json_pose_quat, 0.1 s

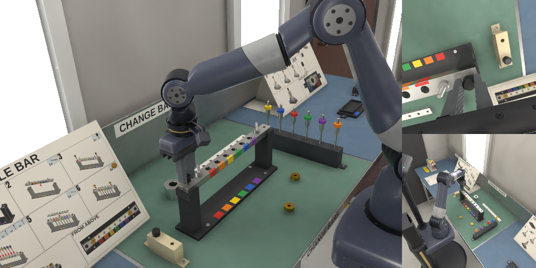R 482 286 174, 1 0 -100, 0 100 0, 19. Base. Camera -71 863 712, 58 -67 -47, -77 -63 -6
{"arm": {"position": [0.482, 0.286, 0.174], "rotation": [0.003, -0.002, 1.000, 0.000], "gripper": 0.019}, "base": [0.000, 0.000, 0.000]}

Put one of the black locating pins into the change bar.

{"arm": {"position": [0.482, 0.286, 0.166], "rotation": [0.003, -0.002, 1.000, 0.001], "gripper": 0.000}}
